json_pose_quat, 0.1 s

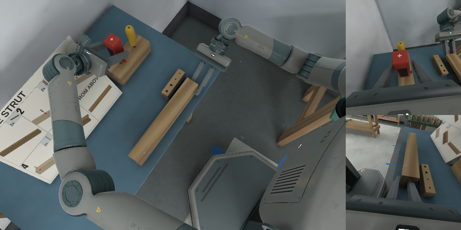R 485 -161 19, -3 80 -60, 100 5 2, 25. L 760 -68 163, 3 -77 -63, -100 -5 1, 64. Base. Camera 295 220 1002, 19 -24 -95, -80 -60 0
{"right": {"position": [0.485, -0.161, 0.019], "rotation": [0.321, -0.613, -0.650, -0.315], "gripper": 0.025}, "left": {"position": [0.760, -0.068, 0.163], "rotation": [0.297, 0.657, -0.621, 0.307], "gripper": 0.064}, "base": [0.000, 0.000, 0.000]}

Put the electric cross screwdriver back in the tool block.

{"right": {"position": [0.486, -0.177, 0.020], "rotation": [0.317, -0.613, -0.652, -0.314], "gripper": 0.040}, "left": {"position": [0.760, -0.061, 0.177]}}
